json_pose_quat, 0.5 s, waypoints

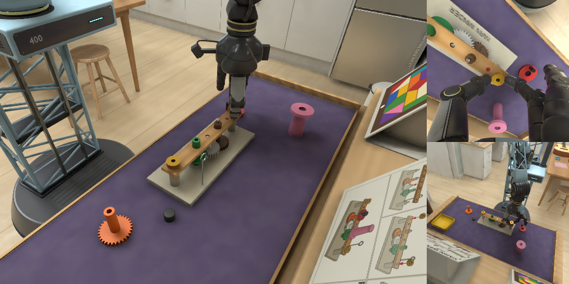R 706 69 903, 1 0 -100, -50 87 0, 25, tips 0 -25 175, 30 99 175, 0 23 178, -30 95 176. Camera 934 -464 1277, -35 67 -65, 87 49 4
{"arm": {"position": [0.706, 0.069, 0.903], "rotation": [0.003, -0.259, 0.966, -0.001], "gripper": 0.025, "thumb": [0.000, -0.025, 0.175], "index": [0.030, 0.099, 0.175], "middle": [0.000, 0.023, 0.178], "ring": [-0.030, 0.095, 0.176]}}

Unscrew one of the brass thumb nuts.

{"arm": {"position": [0.706, 0.069, 0.902], "rotation": [0.002, 0.025, 1.000, -0.001], "gripper": 0.029, "thumb": [0.000, -0.028, 0.175], "index": [0.030, 0.100, 0.174], "middle": [0.000, 0.025, 0.177]}}
